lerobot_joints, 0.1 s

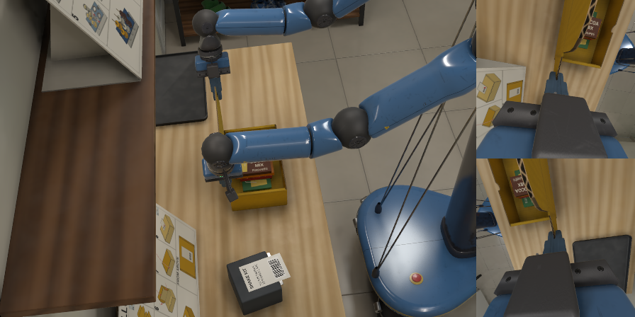R joints -1 51 48 18 -99 -85, 700 -132 199, -2 31 -95, 100 0 -2, 2. L joints 3 52 46 18 -100 -91, 702 184 198, -2 -31 -95, -100 0 2, 2. Torso joints 786. Base. Camera 660 1222 1580, 0 -62 -78, -99 10 -8
{"right_j1.pos": -1.4, "right_j2.pos": 50.7, "right_j3.pos": 48.3, "right_j4.pos": 18.1, "right_j5.pos": -99.0, "right_j6.pos": -85.5, "right_grip.pos": 2, "left_j1.pos": 3.3, "left_j2.pos": 51.9, "left_j3.pos": 45.8, "left_j4.pos": 18.0, "left_j5.pos": -99.6, "left_j6.pos": -90.6, "left_grip.pos": 2, "t1.pos": 786.4, "forward.pos": 0.0, "left.pos": 0.0, "turn_left.pos": 0.0}

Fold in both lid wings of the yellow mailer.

{"right_j1.pos": -1.5, "right_j2.pos": 49.0, "right_j3.pos": 51.8, "right_j4.pos": 18.2, "right_j5.pos": -99.8, "right_j6.pos": -82.0, "right_grip.pos": 0, "left_j1.pos": 3.3, "left_j2.pos": 50.0, "left_j3.pos": 49.4, "left_j4.pos": 18.1, "left_j5.pos": -100.2, "left_j6.pos": -86.7, "left_grip.pos": 0, "t1.pos": 786.3, "forward.pos": 0.1, "left.pos": -0.1, "turn_left.pos": 0.0}
